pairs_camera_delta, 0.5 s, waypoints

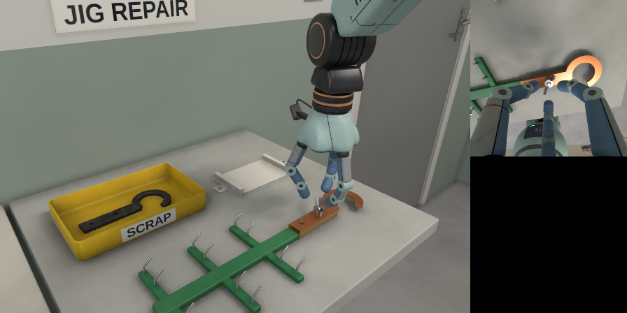R 146 59 642, -1 89 45, 100 3 -5, 34, tips 0 -25 147, 21 13 147, -22 12 146. Base. Camera 1225, 0 -89 -45

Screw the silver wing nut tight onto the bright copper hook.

position x=+0 y=+0 z=+0 rotation rx=+0.2 ry=-52.6 rz=-26.3 grip=+1 thumb thumb_x=+0 thumb_y=+0 thumb_z=+0 index index_x=+0 index_y=+1 index_z=+0 middle middle_x=+1 middle_y=+0 middle_z=-1 | base forward=+0 left=+0 turn_left=+0.0
